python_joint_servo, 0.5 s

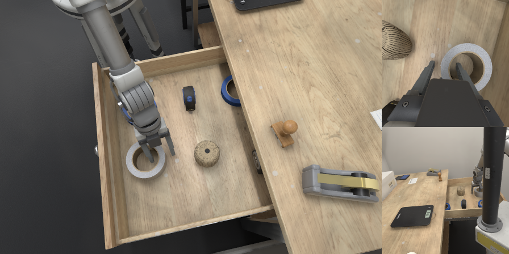R joints -55 67 2 79 -14 15 17, 381 537 28, 21 27 -94, 79 -61 0, 55. Torso joints 232. Camera 462 718 716, -28 -21 -94, -55 84 -3
arm.servo_j([-0.963, 1.170, 0.044, 1.374, -0.253, 0.259, 0.297])
arm.gripper.move(0.055)
torso.move(0.232)

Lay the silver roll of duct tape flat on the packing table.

arm.servo_j([-0.963, 1.169, 0.043, 1.374, -0.253, 0.258, 0.298])
arm.gripper.move(0.008)
